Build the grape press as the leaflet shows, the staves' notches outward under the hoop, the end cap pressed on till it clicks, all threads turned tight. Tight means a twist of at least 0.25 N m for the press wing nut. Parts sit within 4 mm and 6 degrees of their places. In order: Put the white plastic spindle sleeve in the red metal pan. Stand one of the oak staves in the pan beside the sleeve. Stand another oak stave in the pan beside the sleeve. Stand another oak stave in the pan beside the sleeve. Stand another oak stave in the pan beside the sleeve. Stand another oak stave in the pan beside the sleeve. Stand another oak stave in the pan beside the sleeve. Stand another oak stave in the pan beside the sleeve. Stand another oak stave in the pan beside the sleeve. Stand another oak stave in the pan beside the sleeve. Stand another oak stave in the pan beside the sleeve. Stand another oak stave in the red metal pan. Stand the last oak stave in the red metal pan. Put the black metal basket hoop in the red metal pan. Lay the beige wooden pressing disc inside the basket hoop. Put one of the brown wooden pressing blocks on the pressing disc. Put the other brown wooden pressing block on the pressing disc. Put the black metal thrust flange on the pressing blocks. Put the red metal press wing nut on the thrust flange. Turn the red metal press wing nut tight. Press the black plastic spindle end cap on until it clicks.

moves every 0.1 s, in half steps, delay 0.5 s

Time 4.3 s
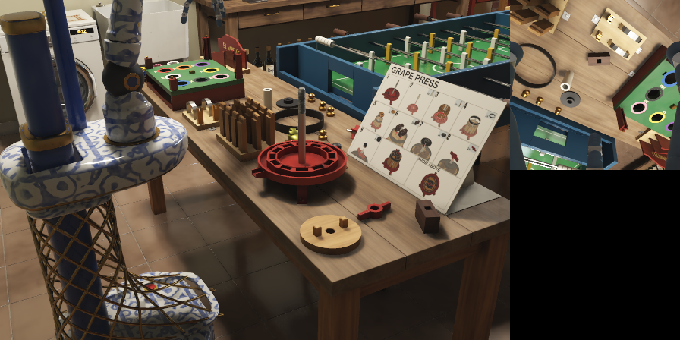C526 R457578697501600500453501588142t500418647i571541647m429541647e418517626

hold
R509510504502502501500t500506500i495497500m505497500
R523526509508504503500t500512500i490494500m510494500
R541550514513508506500t500511500i490494500m510494500
R560572519516514509500t500509499i491495499m509495499
R571586527520516509500t500506500i491495500m509495500
R577590529523516509500t500505500i490495500m510495500
R578592527524516507500t500506500i490494500m510494500
R577592526525516505500t500507500i490494500m510494500
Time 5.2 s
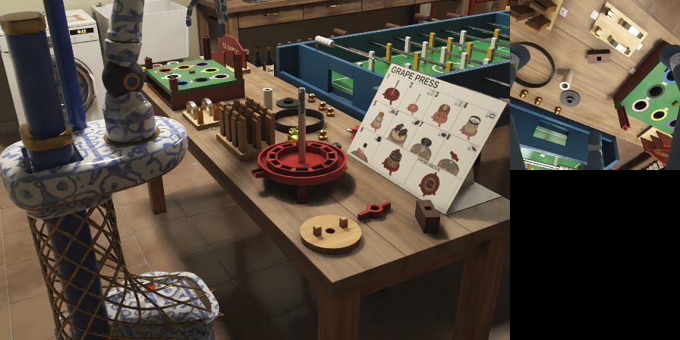C526 R460582699499600503455496589130t500427647i563537647m437537647e419517626

R577594526525516505500t500508500i490494500m510494500
R577592526525518505500t500508500i490494500m510494500
R577592529524518504500t500508500i490494500m510494500
R576590528525516503500t500508500i496498500m504498500
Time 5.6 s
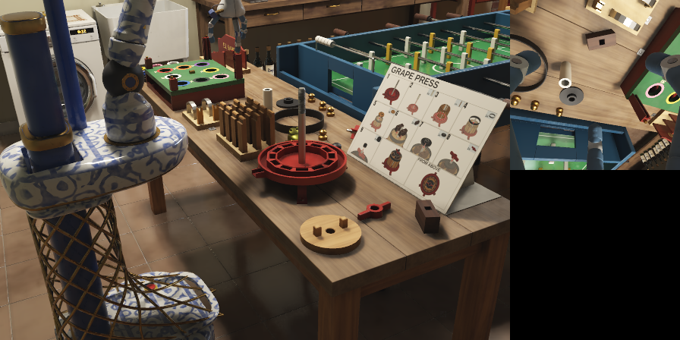C526 R476601705493598518466480592108t500435647i552530647m448530647e430521630

R562576523522514500500t500508500i496497500m504497500
R543554515516510501500t500510500
R525530510510506500500t500504500i493496499m507496499
R512512504t500516497i478487493m522487493
